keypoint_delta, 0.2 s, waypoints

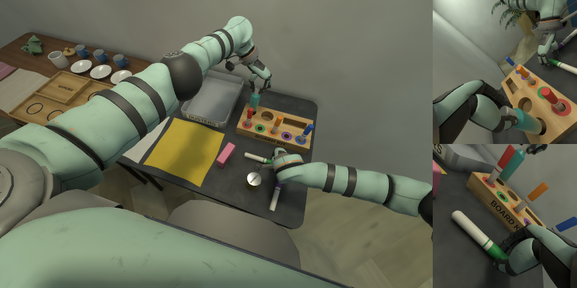R 206 618 270, -4 100 1, 36 1 93, 14, tips 13 27 104, 18 53 105, 3 54 105. L 146 467 497, 0 100 0, -95 0 31, 13, tips 13 -25 105, 17 -50 106, 4 -51 105. Base. Head 17 57. Camera 639, -1 87 50, 100 2 0

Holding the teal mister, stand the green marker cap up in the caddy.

R500480501505501513495501487t501513496i500492497m500495498 L500500500513499496488499504t501481493i500513495m500506498 B500500500
